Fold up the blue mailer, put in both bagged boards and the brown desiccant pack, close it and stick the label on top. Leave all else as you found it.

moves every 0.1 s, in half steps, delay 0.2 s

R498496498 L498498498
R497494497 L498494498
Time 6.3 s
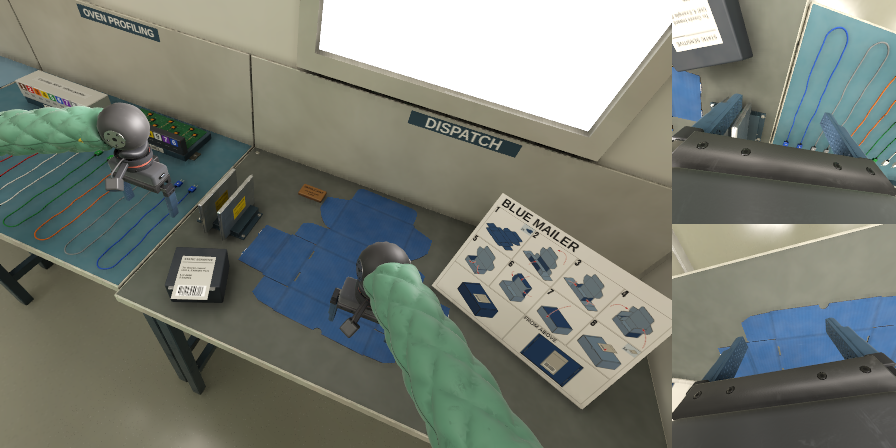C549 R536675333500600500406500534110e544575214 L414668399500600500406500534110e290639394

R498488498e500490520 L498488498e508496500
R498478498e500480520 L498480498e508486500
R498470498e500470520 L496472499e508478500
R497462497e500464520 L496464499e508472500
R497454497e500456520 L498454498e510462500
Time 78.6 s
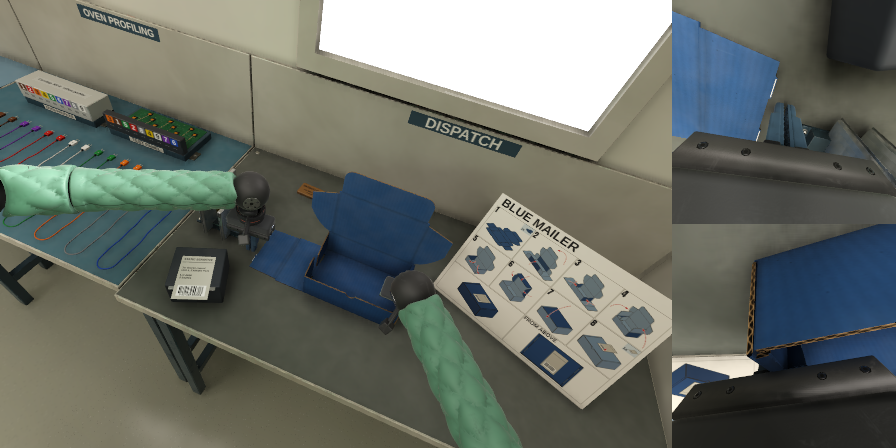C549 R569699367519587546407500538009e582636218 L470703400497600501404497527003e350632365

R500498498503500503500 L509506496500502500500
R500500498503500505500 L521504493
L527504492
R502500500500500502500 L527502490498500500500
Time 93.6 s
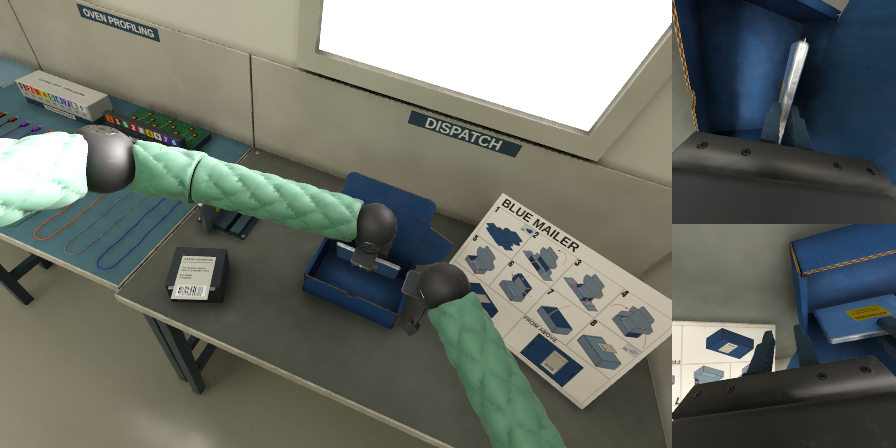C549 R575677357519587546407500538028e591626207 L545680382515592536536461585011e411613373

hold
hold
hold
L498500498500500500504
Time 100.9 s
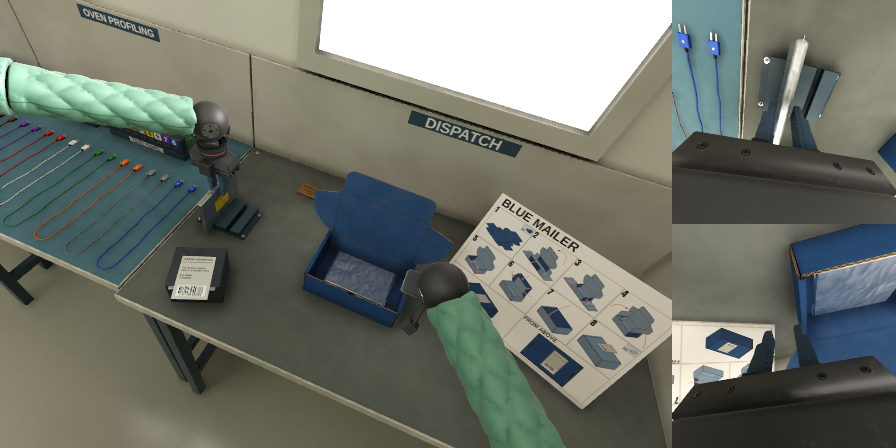C549 R574677357519586546407500538028e591626207 L445679429500600500593500463021e333587381

L502496498500500500497
hold
L500496498500500500497
L500496498
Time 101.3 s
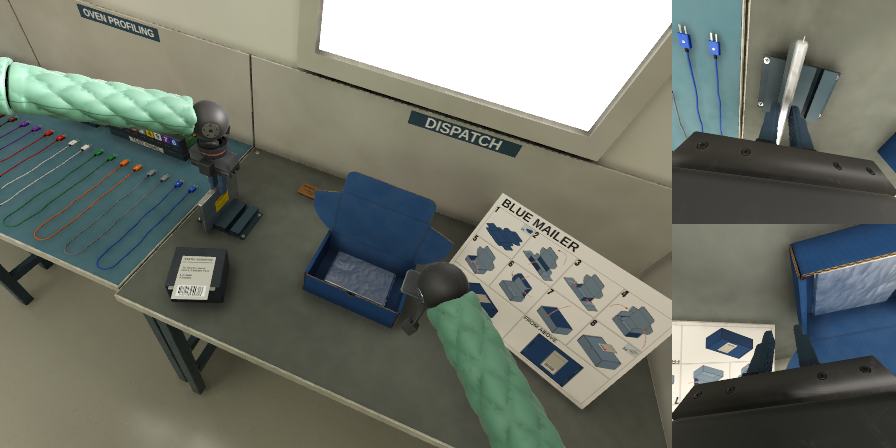C549 R574677357519587546407500538028e591626207 L445679429500600499593500463015e333587381

L500496498502500500497
hold
hold
hold
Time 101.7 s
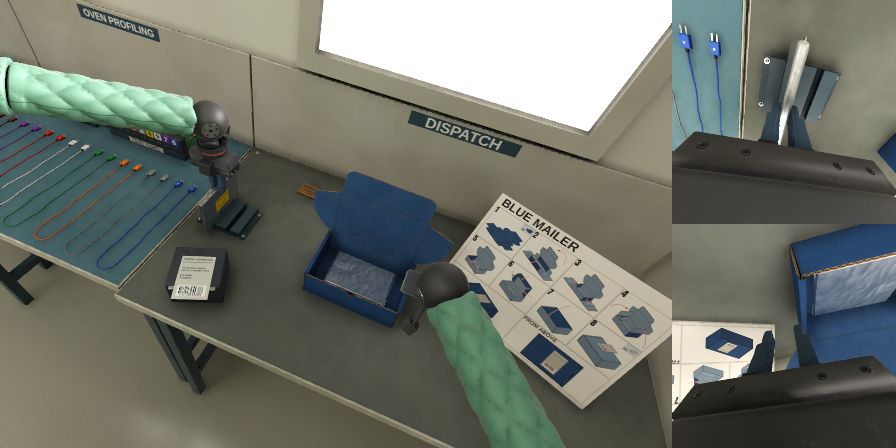C549 R574677357519587546407500538028e591626207 L445679429500600500593500463012e333587381

L501448496
L506402491500496500500
L524390470503482495500
L545414441502470491500e512482508
L561442423504462491500e524496509
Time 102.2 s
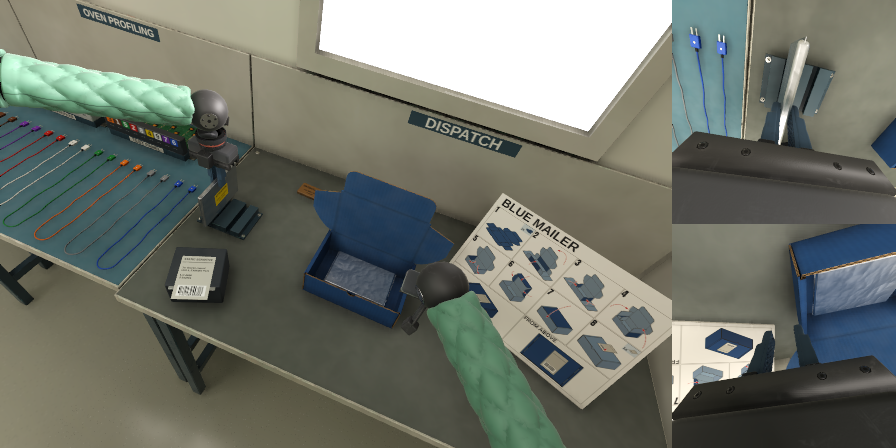C549 R574677357519587546407500538028e591626207 L447664426501600501595499469012e330582381

L572464415504458491500e537510510
L578480408504458489500e545518511
L579488410504458489500e552522511
L581492411506456489500e560528512
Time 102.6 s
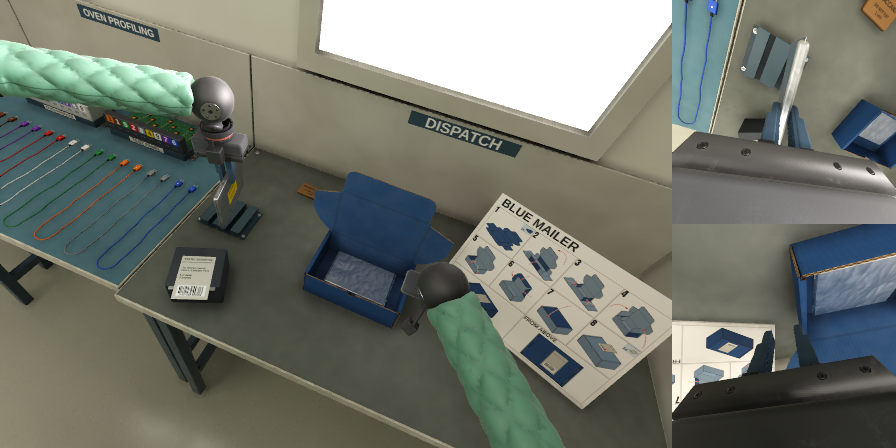C549 R574677357519586546407500538028e591626207 L460656412507600505600493493012e334581382

L582492417506458489500e570532512
L590490422503458487500e582532511
L595490429503456487500e594534511
L600492440506456489500e604536508
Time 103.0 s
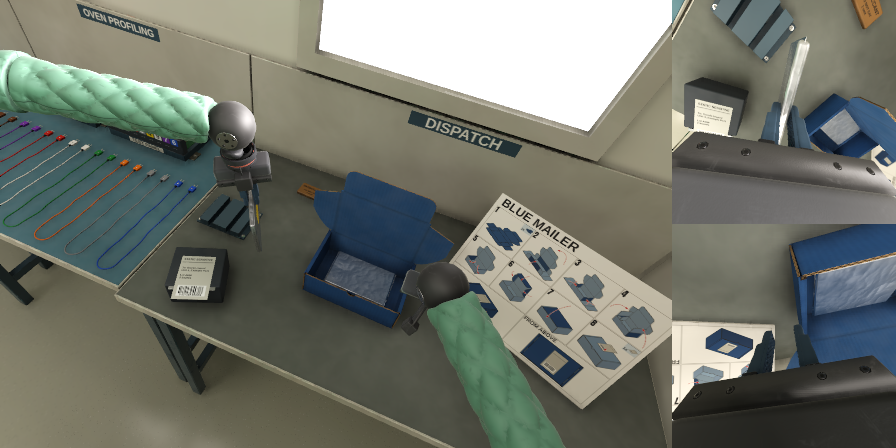C549 R575677357519587546407500538028e591626207 L477655394513598512596484524012e346587384

L607494446506456489500e613538504
L611494456505456487500e618536499
L611492464505458487500e622532494
L612490470506458489500e627530489
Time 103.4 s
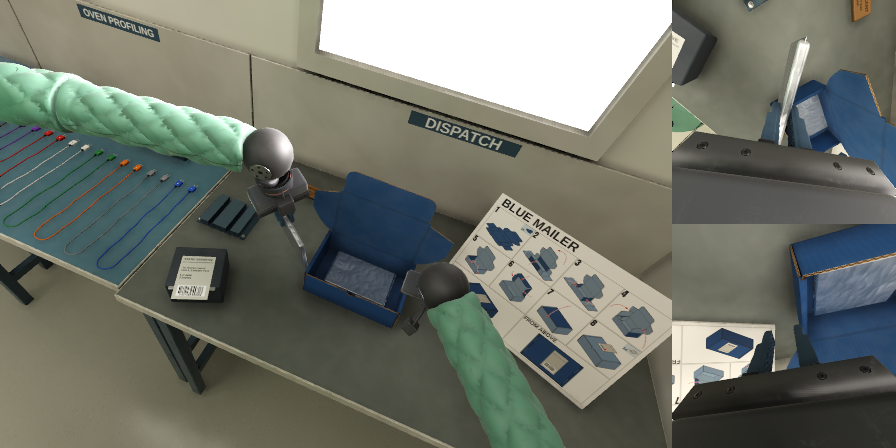C549 R575677357519587546407500538028e591626207 L503654381517596521579474556012e368594385

L611492476504458489500e627530483
L610496479503458487500e628528477
L606498481505458487500
L583504488506464489500
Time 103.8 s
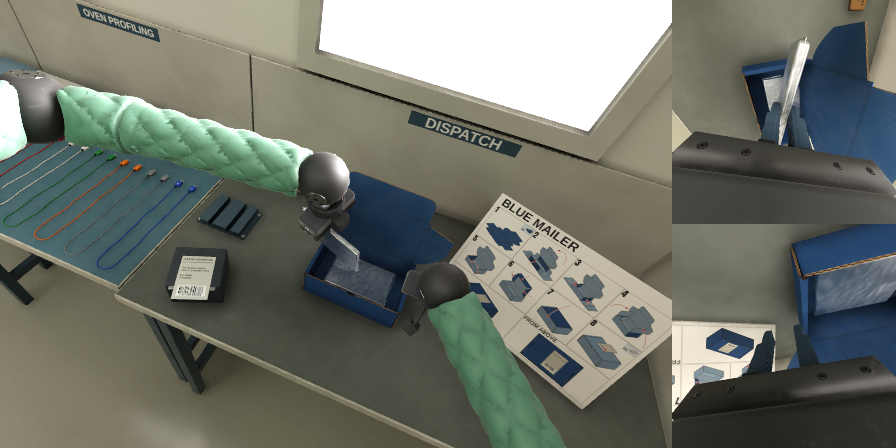C549 R575677357519587546407500538028e591626207 L524653376517594528559467574012e394599382

L558508494505472493500
L524506499503484495500
hold
L494496501
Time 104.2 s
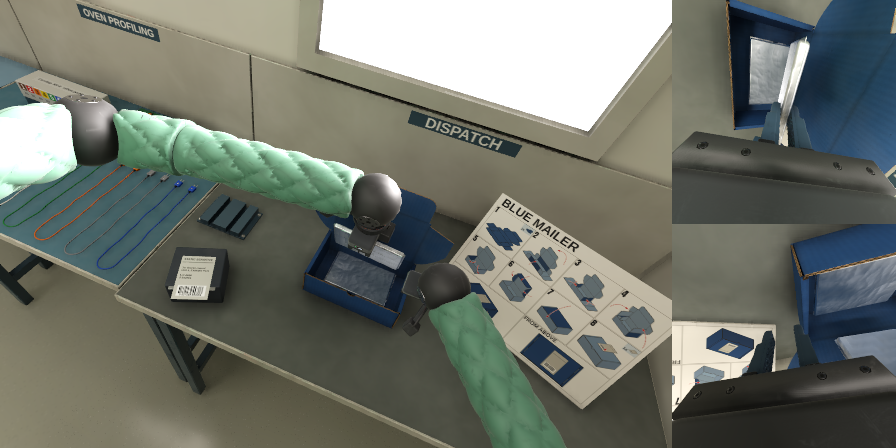C549 R575677357519587547407500537028e591626207 L542655374515592536536461585012e409603378

hold
hold
hold
hold
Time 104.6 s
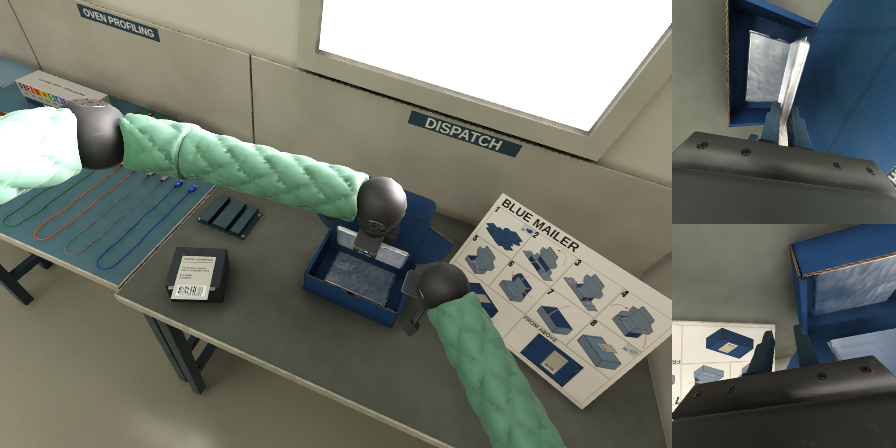C549 R575677357519586546407500538028e591626207 L541655374515592536536461585012e409603378

L496498501
L494498501
hold
hold
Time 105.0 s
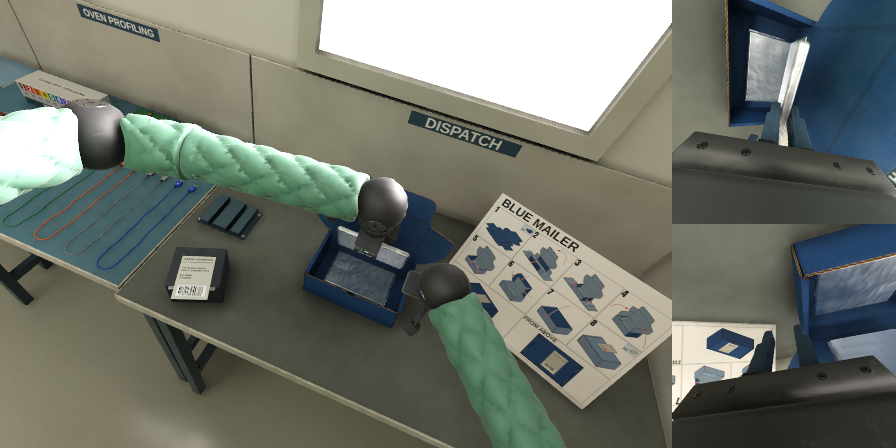C549 R575677357519587546407500538028e591626207 L542655374515592536536461585012e408603378

hold
L500520510
L505548522
L506564527
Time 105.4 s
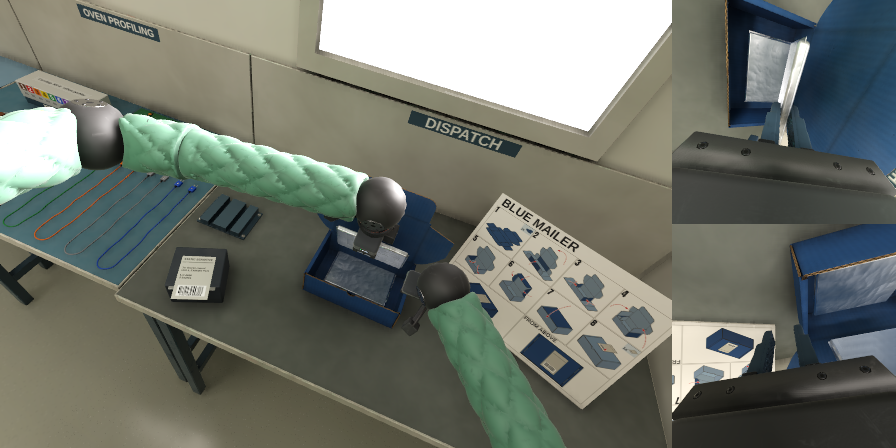C549 R575677357519586547407500538028e591626207 L542657375515592536536461585012e408604378

L508566527
L507564525
L505552522e521518485
L501536514
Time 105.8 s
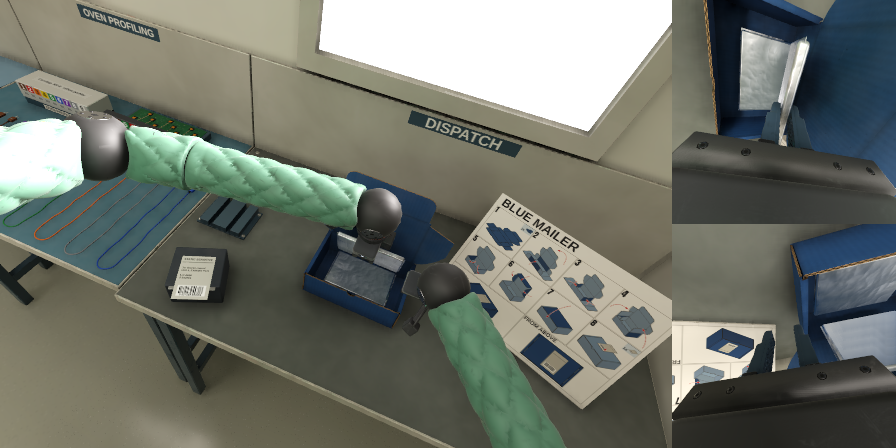C549 R575677357519587546407500538028e591626207 L544670380515592536536461585012e410610375

L500518508500500500509
L498508502
hold
hold
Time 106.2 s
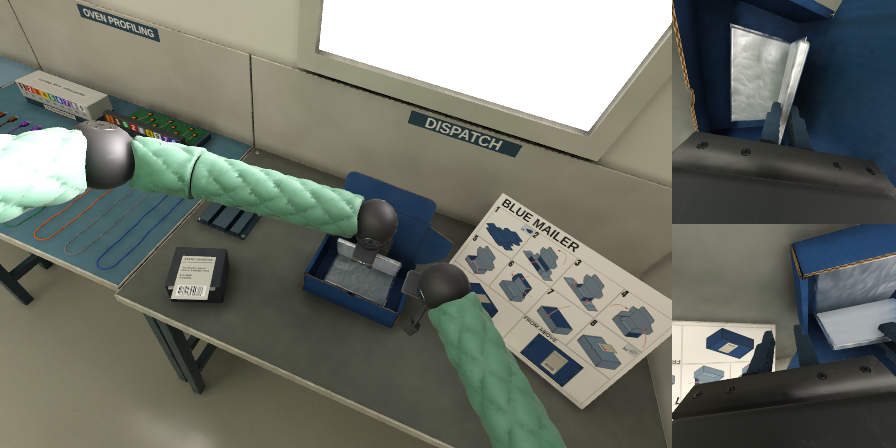C549 R575677357519586547407500538028e591626207 L545678384515592536536461585020e410611374

L497496497500500500503
L496502493
L494510489500500498508
L490514484
